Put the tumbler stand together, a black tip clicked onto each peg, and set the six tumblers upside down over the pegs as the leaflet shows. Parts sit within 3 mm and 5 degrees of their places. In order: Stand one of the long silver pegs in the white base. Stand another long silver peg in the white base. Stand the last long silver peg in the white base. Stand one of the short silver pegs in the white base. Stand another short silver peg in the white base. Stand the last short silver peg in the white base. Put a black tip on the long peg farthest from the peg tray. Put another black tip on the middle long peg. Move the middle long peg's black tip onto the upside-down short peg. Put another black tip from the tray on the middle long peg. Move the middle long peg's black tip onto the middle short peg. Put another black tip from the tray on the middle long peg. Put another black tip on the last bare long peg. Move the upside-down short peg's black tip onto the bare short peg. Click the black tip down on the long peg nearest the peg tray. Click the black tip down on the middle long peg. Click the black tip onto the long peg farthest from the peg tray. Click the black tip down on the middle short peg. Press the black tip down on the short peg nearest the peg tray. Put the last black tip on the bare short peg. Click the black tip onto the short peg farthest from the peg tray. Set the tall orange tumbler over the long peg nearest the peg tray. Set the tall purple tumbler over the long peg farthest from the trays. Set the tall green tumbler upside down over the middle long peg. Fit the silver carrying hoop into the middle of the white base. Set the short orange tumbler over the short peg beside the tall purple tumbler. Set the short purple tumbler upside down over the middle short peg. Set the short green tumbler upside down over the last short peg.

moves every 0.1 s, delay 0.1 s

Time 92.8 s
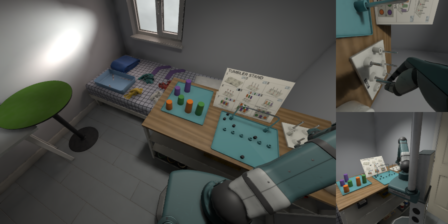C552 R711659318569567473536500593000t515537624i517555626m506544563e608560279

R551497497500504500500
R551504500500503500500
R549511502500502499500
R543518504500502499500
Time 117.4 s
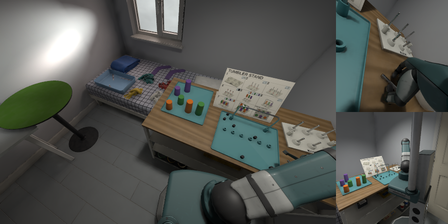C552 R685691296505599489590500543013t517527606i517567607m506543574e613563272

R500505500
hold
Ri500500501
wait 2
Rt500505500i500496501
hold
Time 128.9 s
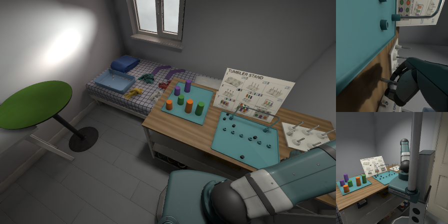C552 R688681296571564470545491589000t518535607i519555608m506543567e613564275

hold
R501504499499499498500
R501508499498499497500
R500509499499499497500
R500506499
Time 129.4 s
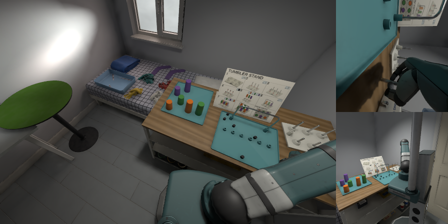C552 R688683296573562470544491589000t518535607i519555608m506543567e614565275

R499504499
R500503500
hold
R500501500
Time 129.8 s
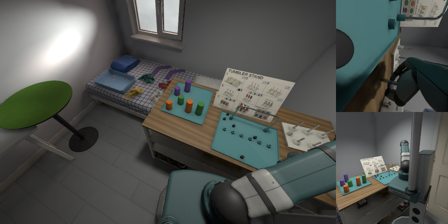C552 R688685296574561470544491589000t517535606i519555608m506543567e615568276

hold
hold
Rt500501500i500499499
Rt500499500i500499500
Rt500498500i500502500
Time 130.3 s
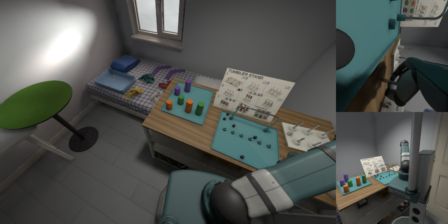C552 R688685295574561470544491589000t517535606i519555608m506543567e615568276

Rt500495500i499504500
Rt500492501i499511500m500500502
Rt500494501m500499503
Rt500498500i499506500m500499504
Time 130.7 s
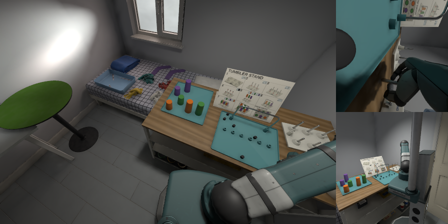C552 R688685295574561470544491589009t517528607i518562608m506543568e615568276

Rm500500505
hold
Rm500501503
hold
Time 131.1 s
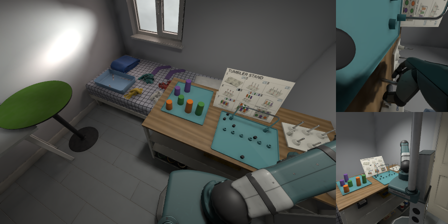C552 R688685295574561470544491589011t517528607i517566608m506543573e615568276

hold
R495496502
R491493503500499500500
R491492504500499500500
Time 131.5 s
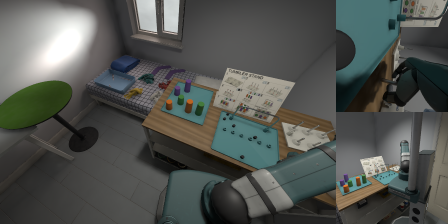C552 R687684296574561470544491589012t517528607i517566608m506543574e615567276

R493494503500499500500
R495496502
R497497501
hold
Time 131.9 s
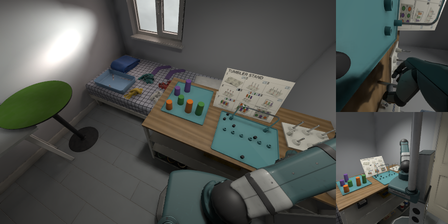C552 R684681297574561472542490590012t517528607i517566608m506543574e613564276

hold
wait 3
R499500501
hold
hold
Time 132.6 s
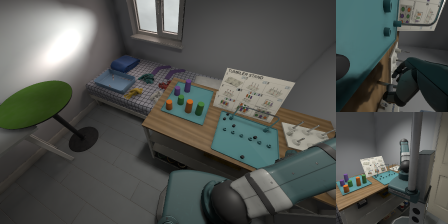C552 R684681297574561472542490590012t517528607i517566608m506543574e612564276

hold
Rt500500501i500501502m500500501
Rt501494508i499509510m499501509
Rt502483517i500522517m498514535
Rt501470516i503533513m499537547
Rt500470509i506529505m499558539
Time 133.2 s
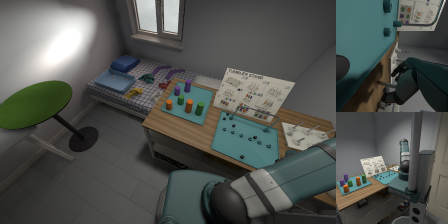C552 R684681297574561472542490590045t519512622i517589625m505555608e612564276

Rt498476501i506516500m501544519
Rt497488498i504506499m502527502
Rt497494499i502502500m502512499
Rm501508499
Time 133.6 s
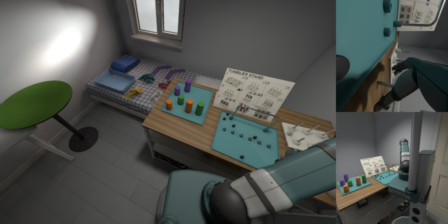C552 R684681297574561472542490590096t516489623i523604625m506600626e612564276

hold
hold
R500499500
R500495500e500494500
R500489500e500488500
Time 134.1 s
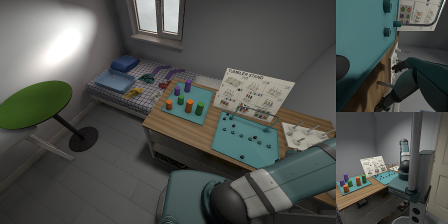C552 R684681297574561472542490590096t515488623i523606624m507606625e612564276

R500483500500500500500e500483500
R500479500e499479500
R500474500e497475499
R500475500e497475499
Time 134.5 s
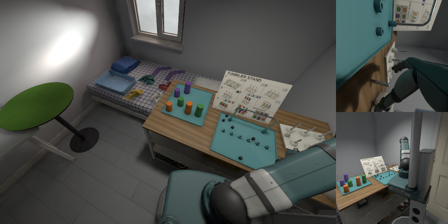C552 R684681297574561472542490590096t515488623i523606624m507606625e612563276

R500478500e499478500
R500479500e500479500
R500479500e500479500
R500480500e500480500
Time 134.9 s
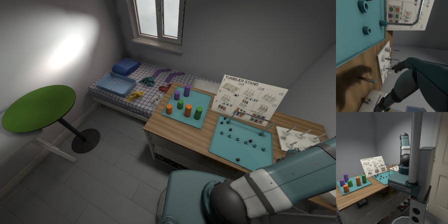C552 R684679297574561472542491590096t515488623i523606624m507606625e611562276

R500482500e501481500
R500481500e500480500
R500480500e500480500
R500480500e500480500
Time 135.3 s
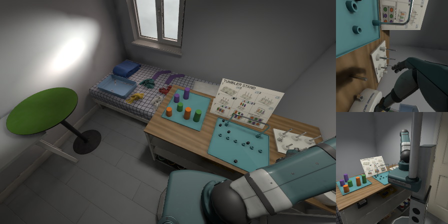C552 R684680297574561472542491590096t515488623i523606624m507606625e611562276

R500479500e500479500
R500479500e500479500
R500481500e501480500
R500480500e500479500
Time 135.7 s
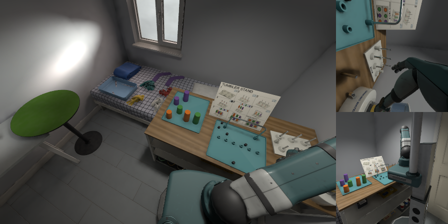C552 R684679297574561472542490590096t515488623i523606624m507606625e611562276

R500480500e500479500
R499480500e500479500
R500481500e501480500
R500484500e503483501
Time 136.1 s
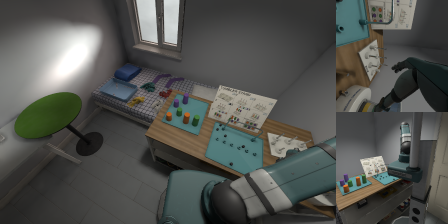C552 R684680297574561472542491590096t515488623i523606624m507606625e611563276

R500490500e503489501
hold
hold
hold
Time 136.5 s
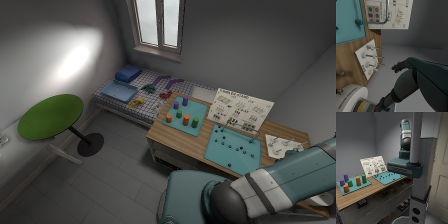C552 R684682297574561472542490590096t515488623i523606624m507606625e612564276

hold
hold
hold
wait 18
R491505501502501503500t500510501i500492501m500494500
